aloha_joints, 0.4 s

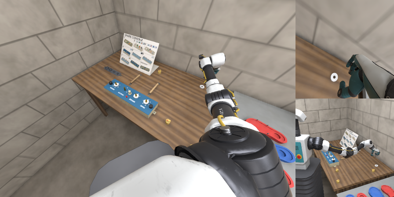R joints 36 50 48 15 -66 42, 438 -747 138, 0 1 -100, 37 -93 -1, 30, tips 16 16 107, 16 78 107, 6 44 74, -10 40 66, -22 39 60. Torso joints 397. Base. Head -25 52. Camera 65 -39 671, 55 -26 -80, -42 -91 0
[0.628, 0.867, 0.844, 0.267, -1.146, 0.729, 0.32, 0.016, 0.016, 0.107, 0.016, 0.078, 0.107, 0.006, 0.044, 0.074, -0.010, 0.040, 0.066, -0.022, 0.039, 0.060, 0.397, 0.000, 0.000, 0.000, -0.438, 0.909]

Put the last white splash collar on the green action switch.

[0.911, 0.816, 0.452, 0.065, -1.005, 0.712, 0.31, 0.016, 0.015, 0.107, 0.016, 0.078, 0.107, 0.006, 0.044, 0.074, -0.010, 0.040, 0.066, -0.021, 0.039, 0.059, 0.397, 0.000, 0.000, 0.000, -0.435, 0.908]
